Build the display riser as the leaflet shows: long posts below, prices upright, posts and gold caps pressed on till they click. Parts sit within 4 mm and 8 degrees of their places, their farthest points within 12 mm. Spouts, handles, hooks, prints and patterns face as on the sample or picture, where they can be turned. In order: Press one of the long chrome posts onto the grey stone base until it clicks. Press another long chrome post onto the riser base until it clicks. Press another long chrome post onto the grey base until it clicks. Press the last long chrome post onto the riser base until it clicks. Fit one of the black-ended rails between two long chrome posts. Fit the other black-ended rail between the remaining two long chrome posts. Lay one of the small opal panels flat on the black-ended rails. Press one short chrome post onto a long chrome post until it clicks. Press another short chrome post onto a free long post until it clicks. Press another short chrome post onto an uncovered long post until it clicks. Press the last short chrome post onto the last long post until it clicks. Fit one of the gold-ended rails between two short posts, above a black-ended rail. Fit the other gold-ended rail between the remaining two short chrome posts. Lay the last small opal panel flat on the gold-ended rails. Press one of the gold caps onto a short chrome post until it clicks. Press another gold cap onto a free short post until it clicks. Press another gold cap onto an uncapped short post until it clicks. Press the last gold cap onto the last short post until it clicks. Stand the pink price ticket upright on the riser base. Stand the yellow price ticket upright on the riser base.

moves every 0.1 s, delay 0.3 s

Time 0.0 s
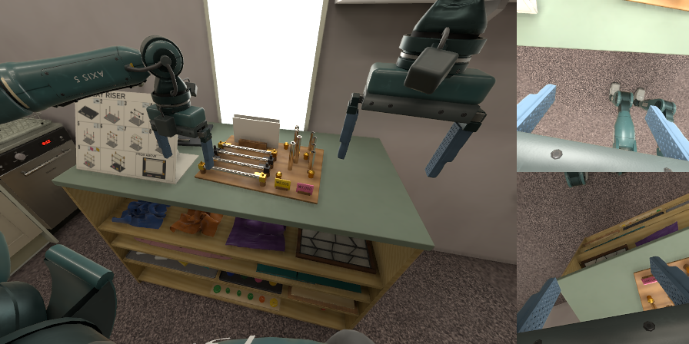C538 R551546316499600501407499537110e605503264 L462571353500600500593500463110e400526312 E522538

hold
R500497500 L500497500
R500491500e500491500 L500491500e500491500
R500483500e500482500 L500483500e500482500
R500477500e500478500 L500477500e500478500
R500474500e499478500 L500474500e501478500
R500477500e499479500 L500477500e500479500
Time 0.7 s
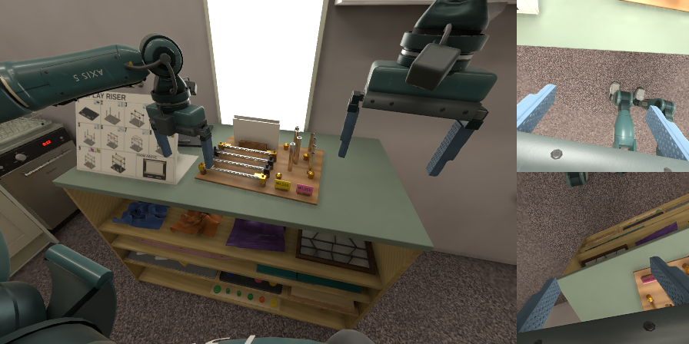C538 R551546316499600501407499537110e605503264 L462570353500600500593500463110e400526312 E522538

R500480500e500480500 L500480500e500480500
R500481500e500480500 L500482500e500481500
R500481500e500480500 L500481500e500481500
R500483500e501481500 L500482500e500481500
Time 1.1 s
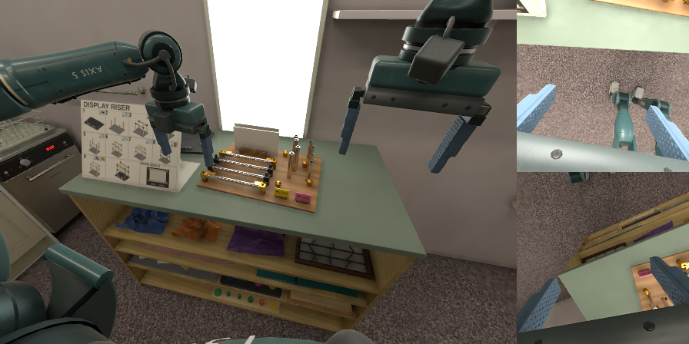C538 R551544316499600501407499537110e604503264 L462569353500600500593500462110e400526312 E522538

R500488500e502484501 L500488500e499483500
L500496500
hold
R500500500
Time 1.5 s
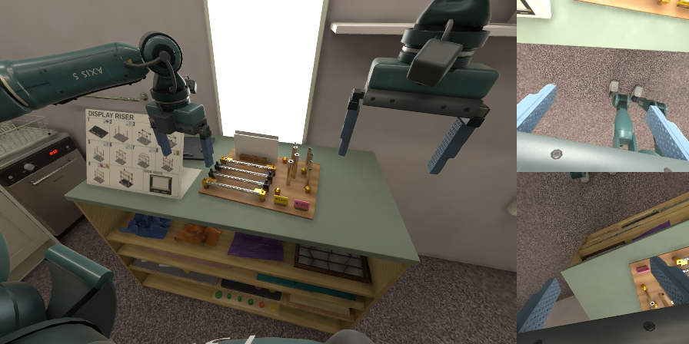C538 R551546316499600501407499537110e605503264 L462571353500600500593500463110e400526312 E522538

hold
hold
E504500
E523500
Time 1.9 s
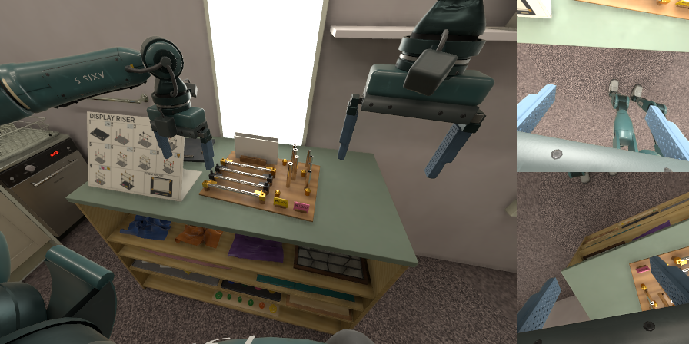C538 R551546316499600501407499537110e605503264 L462571353500600500593500463110e400527312 E522538

E553500
E587500
E611500
E621500
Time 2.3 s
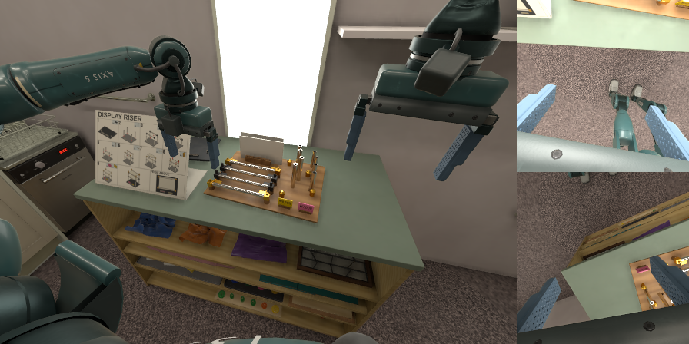C538 R558546312499600501411499545110e607503256 L473571356500600500589500455110e407527320 E527538

E612500
E587500
E553500
hold
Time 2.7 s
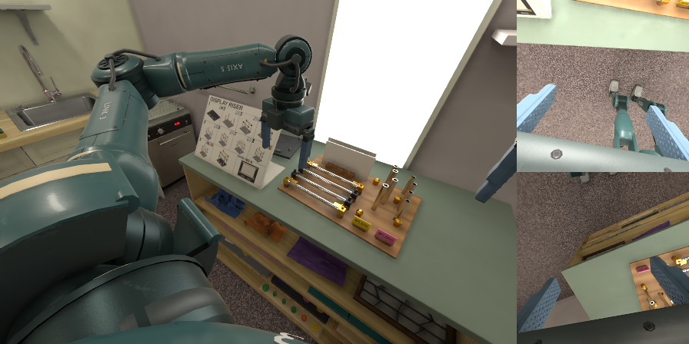C538 R590546278500600501443499582110e607503204 L535571357500600500557500418110e461527356 E555538

hold
hold
hold
hold
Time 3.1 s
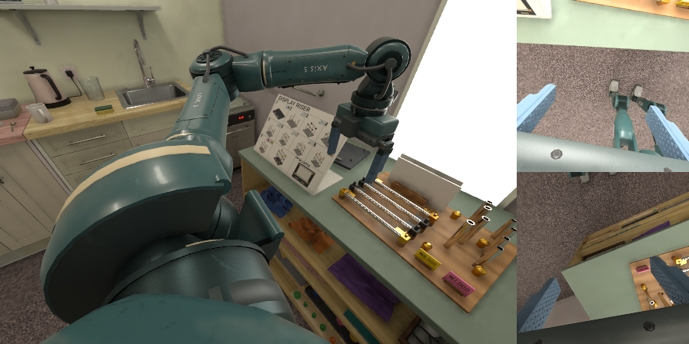C538 R597546261500600501459499591110e600503186 L558571349500600500541500409110e484527362 E566538

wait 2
B502502502
B504505506
B506508510
B509511514
B512514518
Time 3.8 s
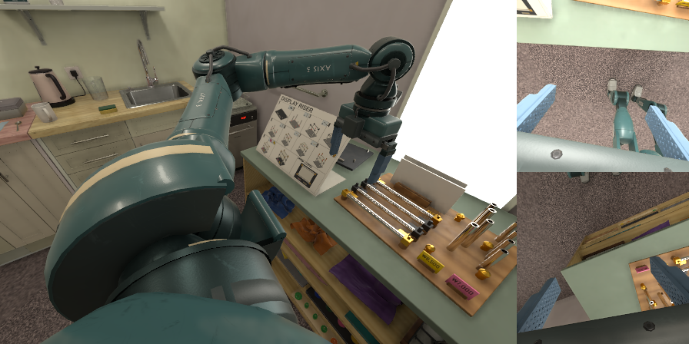C538 R597546261500600501459499591110e600503185 L558571349500600500541500409110e485527361 E566538

B514516522
B516519525
B519522528
B521525532
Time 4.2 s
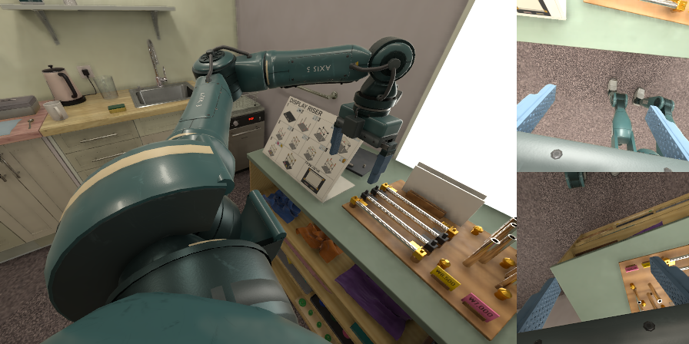C538 R597546261500600501459499591110e600503186 L558571349500600500541500409110e484527362 E566538

B522528535
B524530538
B525532540
B527533542
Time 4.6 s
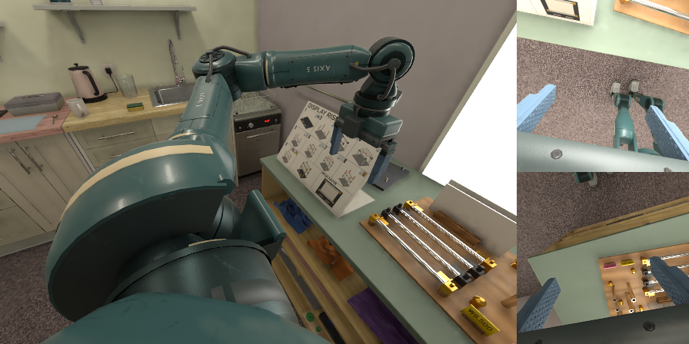C538 R597546261500600501459499591110e600503186 L558571349500600500541500409110e484527362 E566538

B528535545
B529537547
B530538548
B531539549
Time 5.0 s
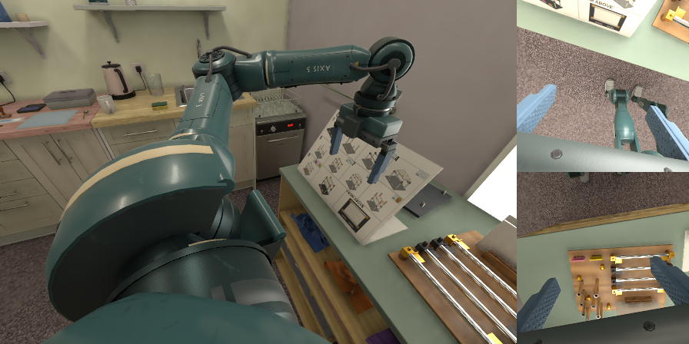C538 R597546261500600501459499591110e600503186 L558571349500600500541500409110e484527362 E566538

B532540550
B532540551
B532540551
B532541551
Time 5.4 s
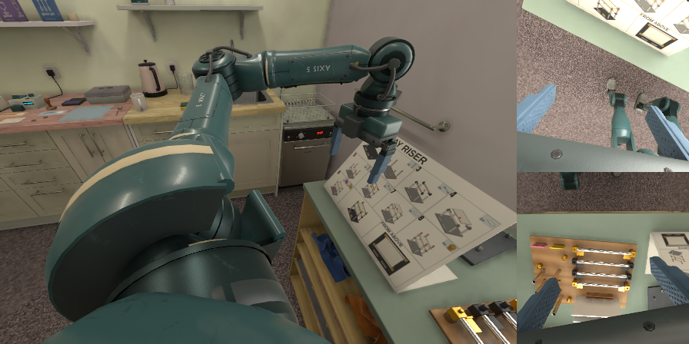C538 R597546261500600501459499591110e600503186 L558571349500600500541500409110e484527362 E566538

B532541551
B531540550
B531539549
B530538548
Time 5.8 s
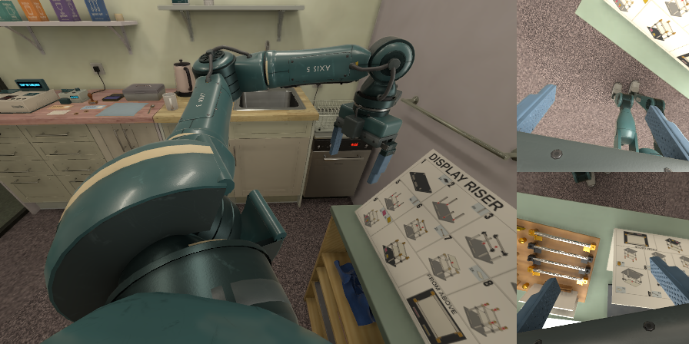C538 R597546261500600501459499591110e600503186 L558571349500600500541500409110e484527362 E566538

B529536546
B528535544
B527533543
B526531541
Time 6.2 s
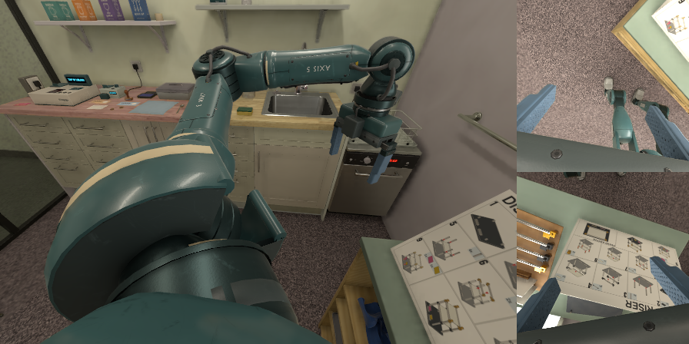C538 R597546261500600501459499591110e600503186 L558571349500600500541500409110e484527361 E566538

B524529538
B522528534
B520525531
B518522528
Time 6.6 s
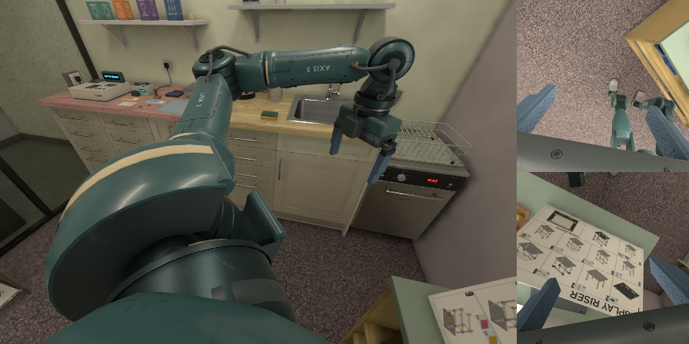C538 R597546261500600501459499591110e600503186 L558571349500600500541500409110e484527361 E566538

B516519525
B514517521
B512514518
B509510514
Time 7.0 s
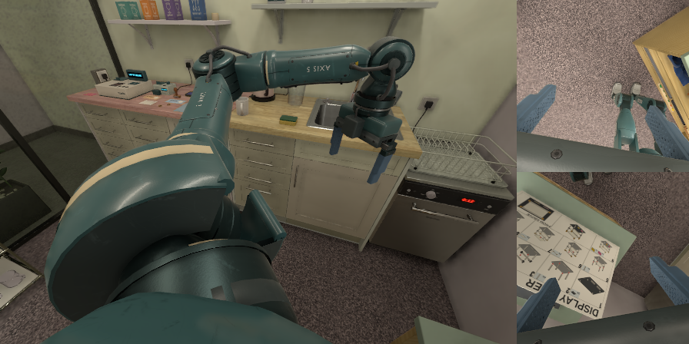C538 R597546261500600501459499591110e600503186 L558571349500600500541500409110e484527361 E566538

B506507510
B504505506
hold
hold
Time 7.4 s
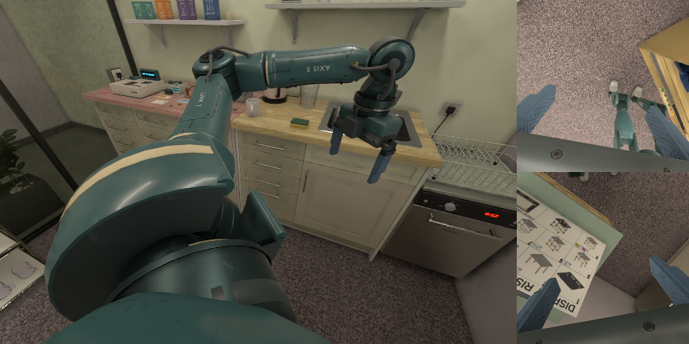C538 R597546261500600501459499591110e600503186 L558571349500600500541500409110e484527361 E566538

hold
hold
hold
hold
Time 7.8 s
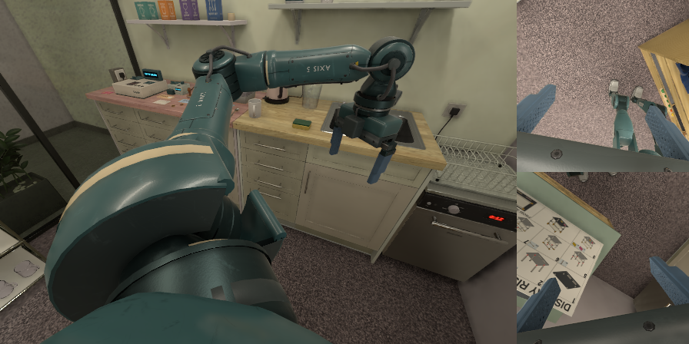C538 R597546261500600501459499591110e600503186 L558571349500600500541500409110e484527362 E566538

E494500
E478500
E455500
E429500
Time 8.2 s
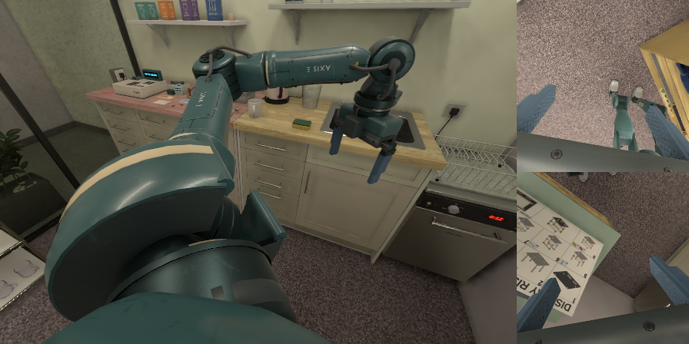C538 R596546262500600501458499591110e600503187 L557571349500600500542500409110e484527361 E566538

E403500
E380500
E359501
E344501
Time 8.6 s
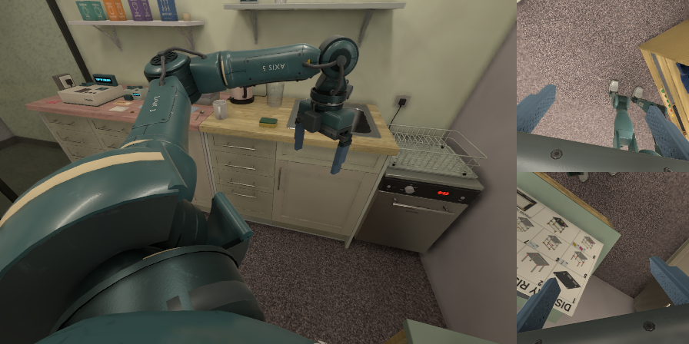C538 R585546284500600501436499577110e609503213 L525571359500600500564500423110e450527352 E551538

E332501
E326501
E325501
E330501
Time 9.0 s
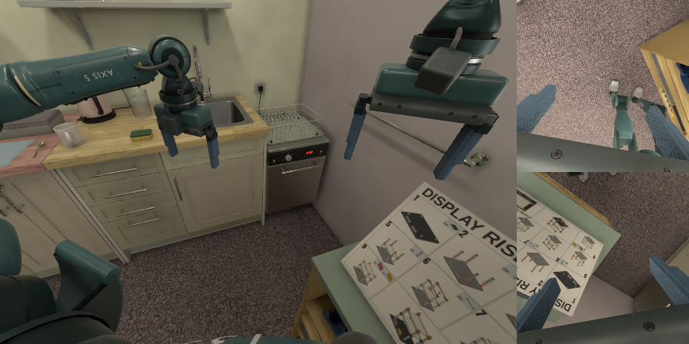C538 R527546325499600500401499513110e593503289 L433571338500600500599500487110e383526282 E508538

E340500
E354500
E372500
E394501
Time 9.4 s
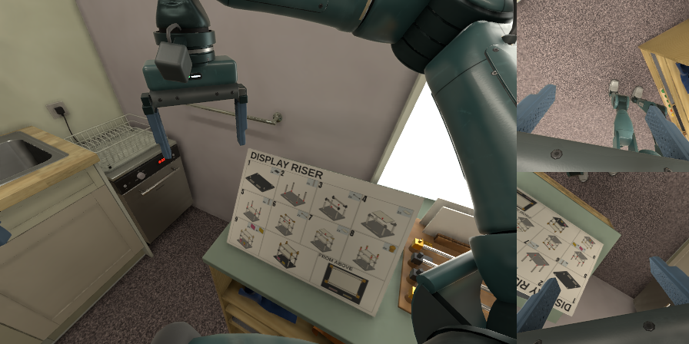C538 R465546320499600500414499450110e540503331 L382571272500600500586500550110e377526198 E470538

E420501
E449500
hold
hold
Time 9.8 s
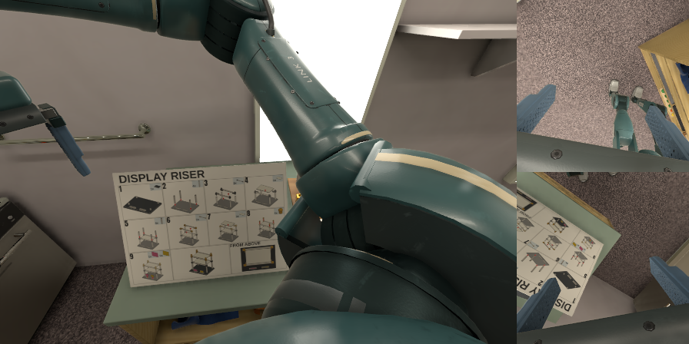C538 R428546290499600500449499414110e487503335 L378571208500600500551500586110e409526140 E441538

hold
hold
hold
hold
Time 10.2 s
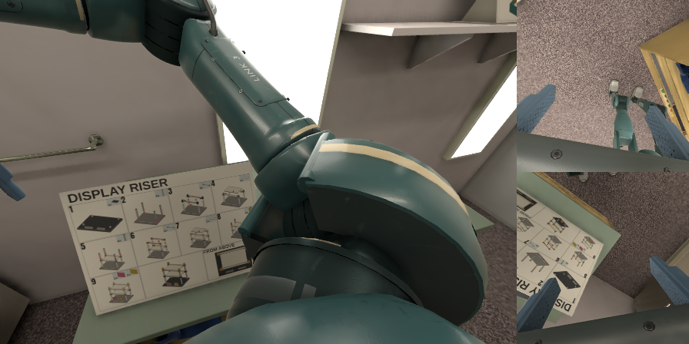C538 R423546283499600499457499410110e478503333 L380571197500600500543500590110e418526132 E436538

hold
R494502503500500503500
R486505506499500507500
R473509512499500513500
R461511519499500520500
R452511526499500526500e511514518
R447509531500498531500e513517521
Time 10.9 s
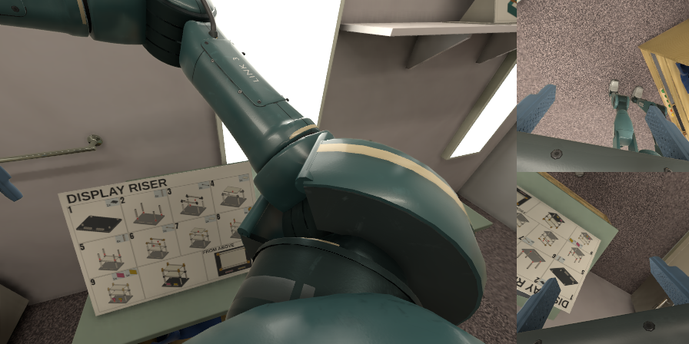C538 R418547284492600499457495410110e478505336 L380571197500600500543500590110e418526132 E436538

R447504533502496533500e515519522
R452499534503495534500e516520521
R460493534506493533500
R467487532509492533500
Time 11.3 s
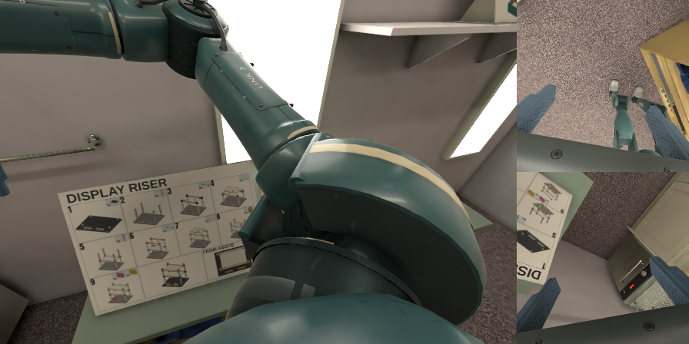C538 R397552296453588497464478409110e483513344 L380571197500600500543500590110e418526132 E436538

R477483528511490532500
R486480524513489530500
R495477520515488529500
R503477515517487527500
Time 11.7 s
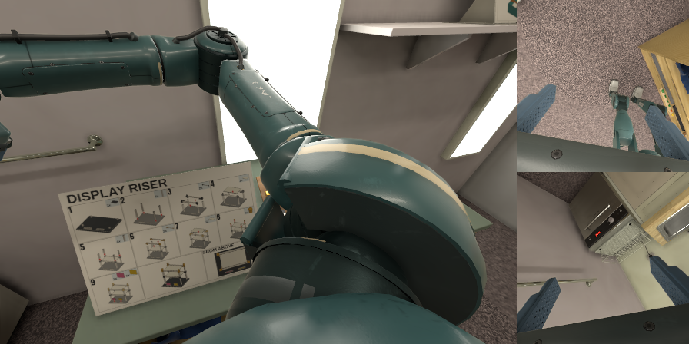C538 R380548310417556497487475404110e491522352 L380571197500600500543500590110e418526132 E436538

R511478510519487525500
R517479506521487524500
R523482503523486522500
R528485500525486520500
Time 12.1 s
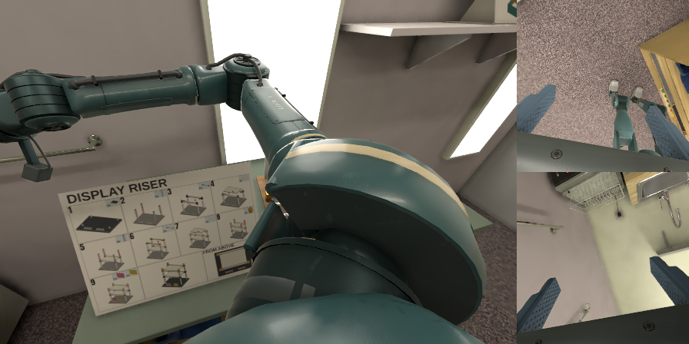C538 R379538318403519488512498401110e502533359 L380571197500600500543500590110e418526132 E436538

R532489497526486518500
R535493495527487515500
R537498496528487513500
R539503496529487512500
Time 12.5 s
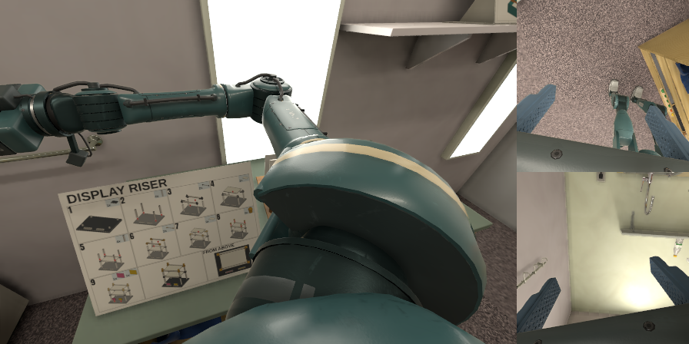C538 R390531319405495469526539412110e515540362 L380571197500600500543500590110e418526132 E436538

R540508497531489509500
R540512499532490507500
R540515504532491505500
R540519508532492503500
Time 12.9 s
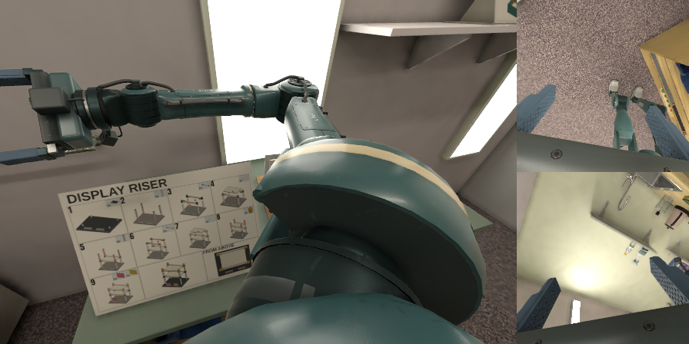C538 R407531317414495449529577443110e530538363 L380571197500600500543500590110e418526132 E436538

R540521512533493501500
R539522517533495499500
R539522524533497497500
R540521530534499495500
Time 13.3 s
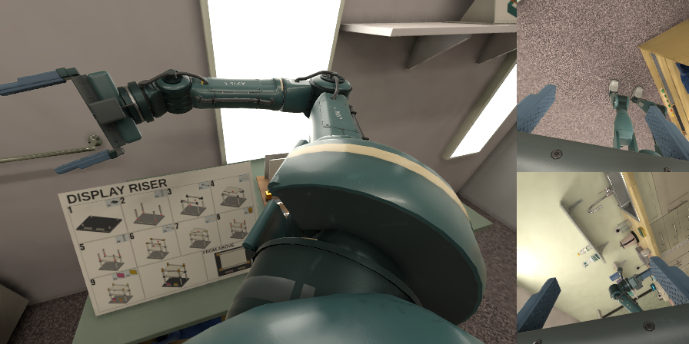C538 R425539320421517441527596491110e545538360 L380571197500600500543500590110e418526132 E436538

R541519534534501493500
R543516538533503491500
R545513542531505490500
R546509544530507489500
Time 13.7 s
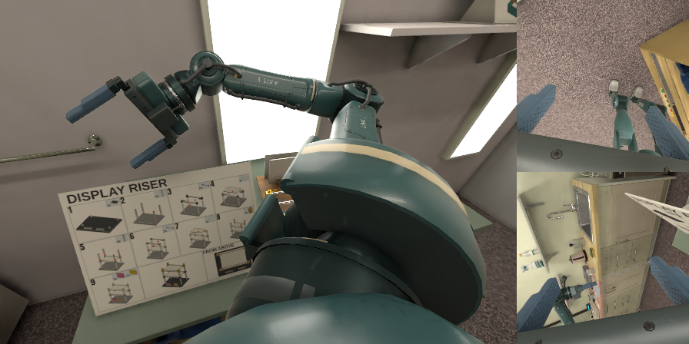C538 R443548331425548455531586540110e559543355 L380571197500600500543500590110e418526132 E436538

R548504545528509488500
R551500544527511488500e518513486
R553497541525512487500
R553493538522513487500
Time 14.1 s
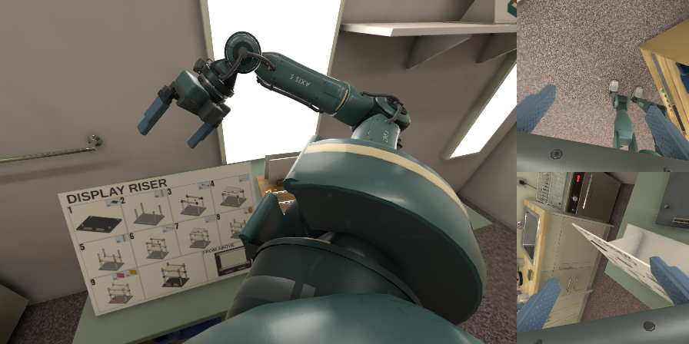C538 R463553350432573491547553570110e569547349 L380571197500600500543500590110e418526132 E436538

R549491532519513488500
R543491525516512490500
R530493517511508493500e507505493
R518496510506505496500
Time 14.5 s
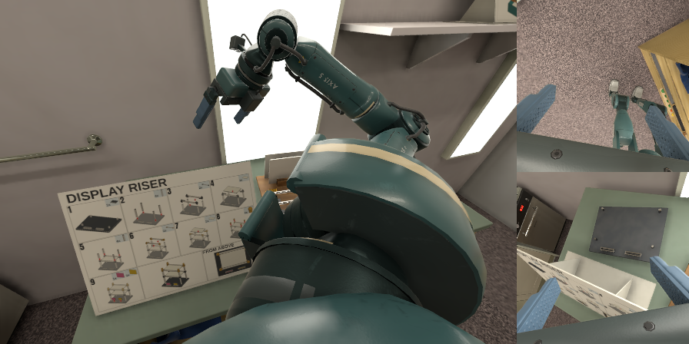C538 R486551368448580530567516572110e576551342 L380571197500600500543500590110e418526132 E436538

R507498505
R502499501
hold
hold
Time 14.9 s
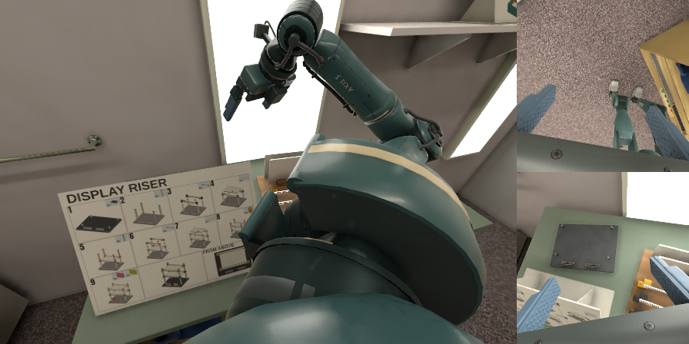C538 R498549375460579547576500565110e579553340 L380571197500600500543500590110e418526132 E436538

R505500502
R512499505499501499500
R523498510498502499500
R534497514498503498500
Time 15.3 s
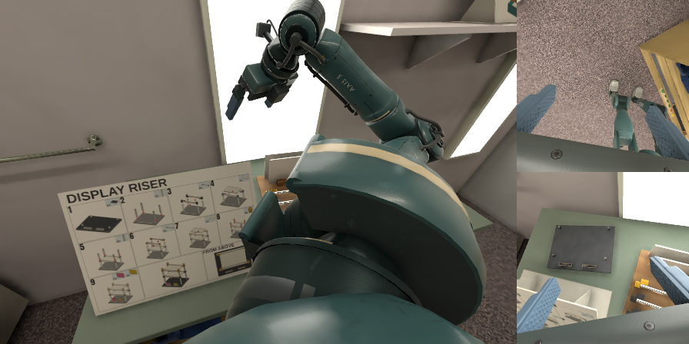C538 R499549375460579547576500565110e579553340 L380571197500600500543500590110e418526132 E436538

R545497518497503498500e517499480
R552496521497504498500e522490474
R555496522497504497500e521485474
R555495522496504497500e517484478
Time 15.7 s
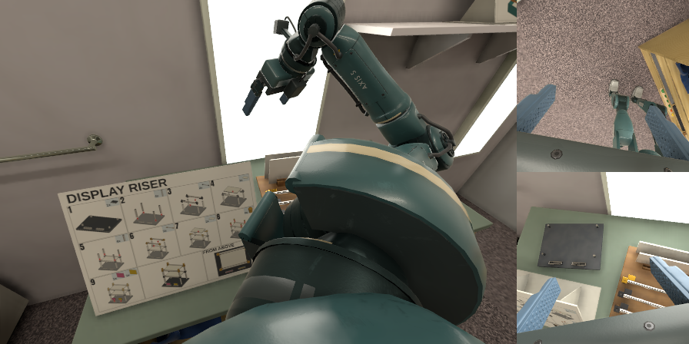C538 R516547382464582545579501562110e584554334 L380571197500600500543500590110e418526132 E436538

R555495523496504497500e513483482
R555495523497505497500e507487490
R555496522497505497500e506483491
R555496522497504497500e504480493 Le500499500
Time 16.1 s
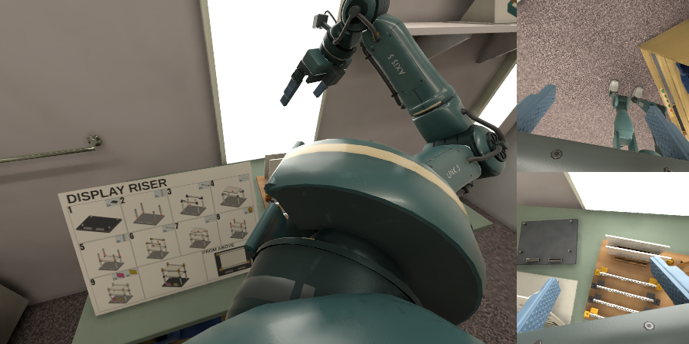C538 R540545392470586541582501557110e592547324 L380571197500600500543500590110e418526132 E436538

R555495522497504497500
R553496522497504497500
R547497520497504497500
R539498516497504497500e495480506
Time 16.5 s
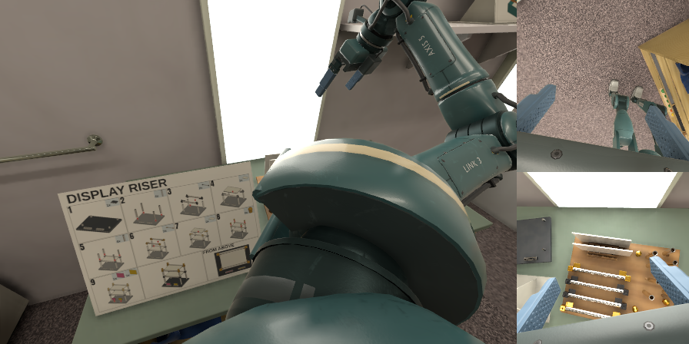C538 R562543401475589539585501553110e593540322 L380571197500600500543500590110e418526132 E436538

R527498511e497482502
R516499507499501498500
R507500504500501499500
hold
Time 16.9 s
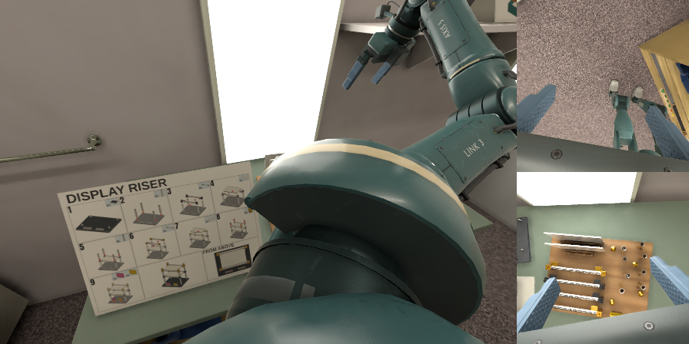C538 R579542407479591536587501549110e591532324 L380571197500600500543500590110e418526132 E436538

hold
hold
R500506501500500500460
R501515503500499500460
R502530506501499501460
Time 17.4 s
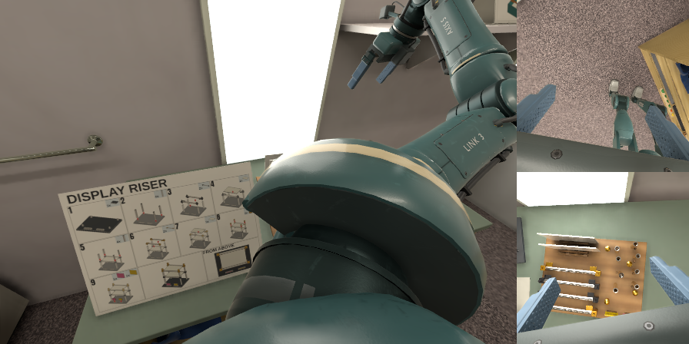C538 R581542409480591536588500548110e591532324 L380571197500600500543500590110e418526132 E436538

R502542508502498501460
R503551509502497501460
R503556510503497502460e503530494
R503558510503498502460e501532497
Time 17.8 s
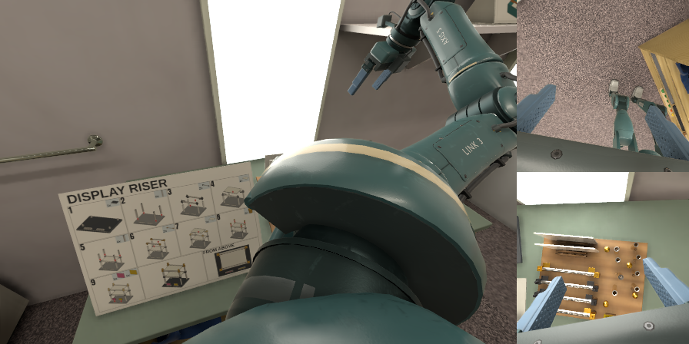C538 R581552410479591537587500549086e593538323 L380571197500600500543500590110e418526132 E436538

R503558510502498501466
R503558510502497501500
R503557509503497501500
R503551508502498501500
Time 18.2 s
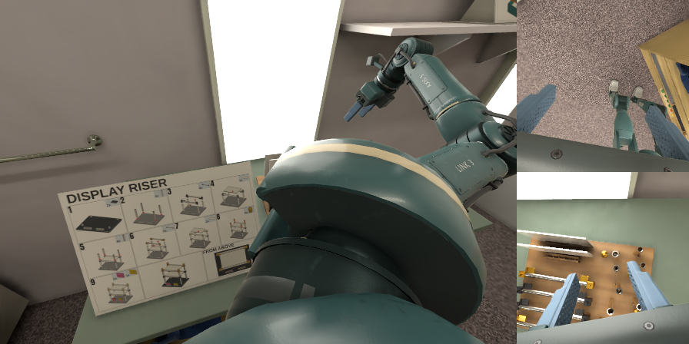C538 R582576415475589539585500553050e593550321 L380571197500600500543500590110e418526132 E436538

R502542506501499501500e494520503
R500528503
R500516501
R501507500
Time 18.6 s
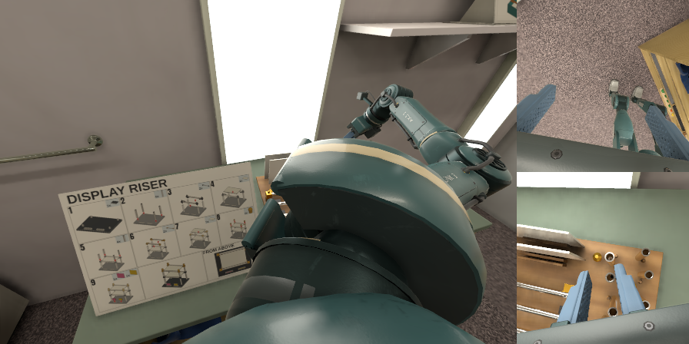C538 R583600419472587541583500556029e591560322 L380571197500600500543500590110e418527132 E436538

hold
hold
hold
hold
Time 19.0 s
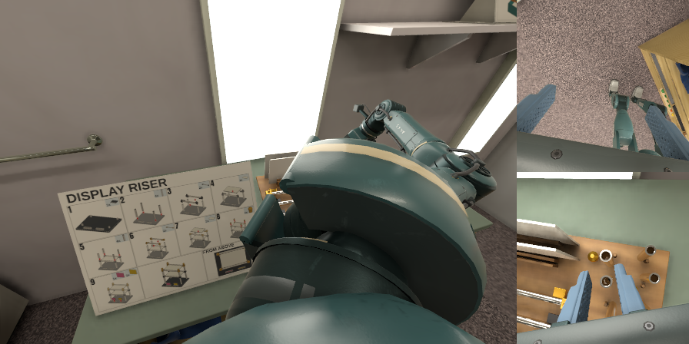C538 R584606419472587541583500556029e590561322 L380571197500600500543500590110e418526132 E436538

R500506500
R500514500
R500522499
R500526499
R500523500
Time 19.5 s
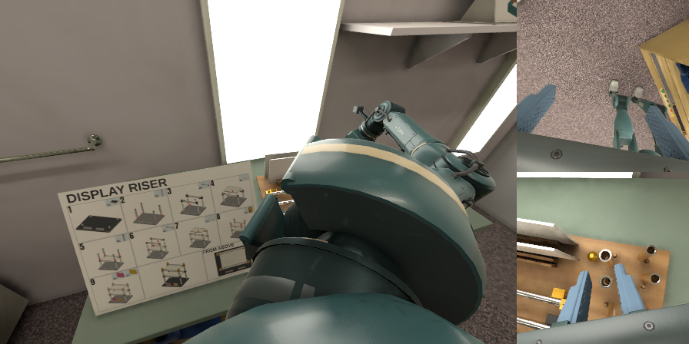C538 R584609419472587541583500556029e590562322 L380571197500600500543500590110e418526132 E436538

R500515500
R500507500
hold
R500500500
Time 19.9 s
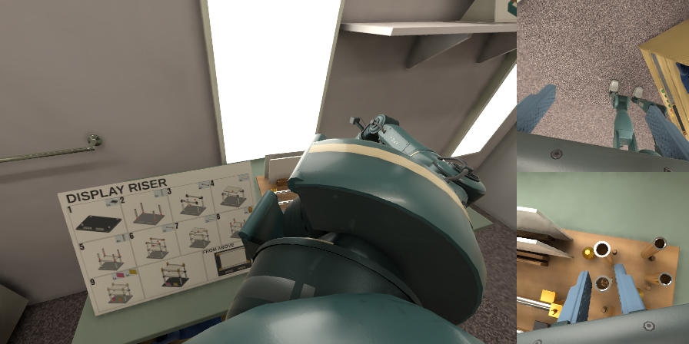C538 R583618419472587541583500556029e589565322 L380571197500600500543500590110e418526132 E436538

R500500500500500500471
hold
hold
hold
hold
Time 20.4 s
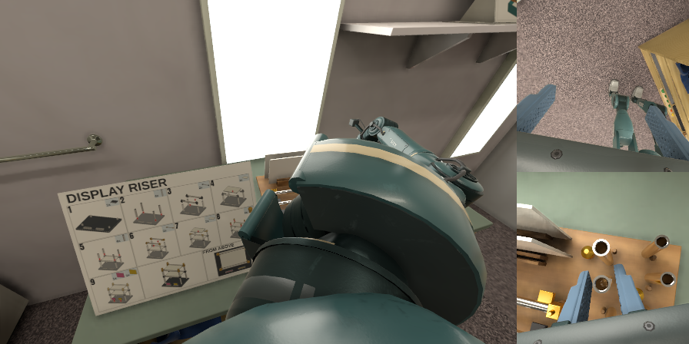C538 R584619419472587541583500556019e589566322 L380571197500600500543500590110e418526132 E436538

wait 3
R500496500
R500490500
R500479500e502495498
R500468500
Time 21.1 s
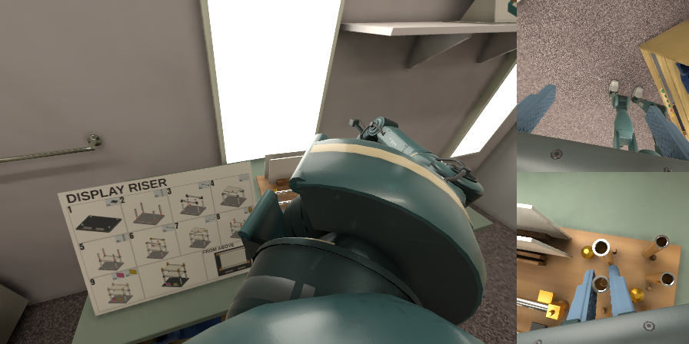C538 R584618419472587541583500556016e589565322 L380571197500600500543500590110e418526132 E436538

R500459500
R500452500
R500447500e504479501
R499445500e501482504
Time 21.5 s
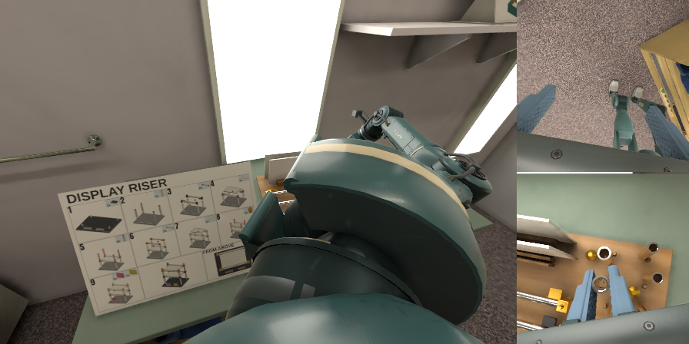C538 R584606419472587541583500556016e591561322 L380571197500600500543500590110e418526132 E436538

R493450500e500483505
R485460499501499500500
R470476497
R456491496500499501500
